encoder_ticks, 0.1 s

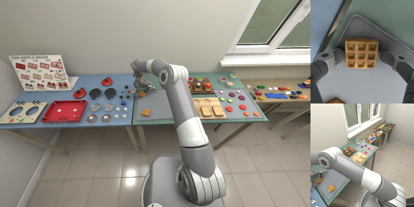R joints -13 61 24 62 -45 72 72, 704 301 24, 1 -1 -100, 58 -81 2, 63, tips 0 -44 169, 30 124 157, 0 42 172, -30 124 157. Torso joints 766. Base. Camera 15 160 778, 61 2 -79, 4 -100 0
1897,2743,2320,2753,1537,2868,2869,63,0,-44,169,30,124,157,0,42,172,-30,124,157,766,0,0,2048

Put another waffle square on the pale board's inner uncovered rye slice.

1896,2743,2320,2754,1537,2866,2871,60,0,-42,167,30,124,157,0,38,166,-30,124,157,766,0,0,2048
